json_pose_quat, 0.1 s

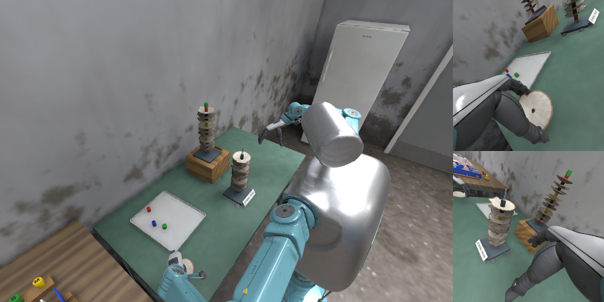R 431 -254 267, -17 25 -95, 83 55 0, 96, tips 15 -13 123, 24 106 124, 7 106 125. L 345 461 66, -3 -12 -99, -93 38 -1, 85, tips 15 2 124, 24 -97 125, 6 -99 125. Base. Camera 5 625 930, 51 -60 -61, -74 -67 4
{"right": {"position": [0.431, -0.254, 0.267], "rotation": [0.136, -0.466, -0.871, -0.073], "gripper": 0.096, "thumb": [0.015, -0.013, 0.123], "index": [0.024, 0.106, 0.124], "middle": [0.007, 0.106, 0.125]}, "left": {"position": [0.345, 0.461, 0.066], "rotation": [0.047, 0.557, -0.828, 0.041], "gripper": 0.085, "thumb": [0.015, 0.002, 0.124], "index": [0.024, -0.097, 0.125], "middle": [0.006, -0.099, 0.125]}, "base": [0.000, 0.000, 0.000]}

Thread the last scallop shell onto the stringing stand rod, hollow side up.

{"right": {"position": [0.431, -0.253, 0.267], "thumb": [0.015, -0.012, 0.123], "middle": [0.006, 0.106, 0.125]}, "left": {"position": [0.362, 0.419, 0.101], "rotation": [0.054, 0.539, -0.840, 0.040], "gripper": 0.071, "thumb": [0.015, -0.012, 0.125], "index": [0.024, -0.089, 0.126], "middle": [0.006, -0.093, 0.125]}}
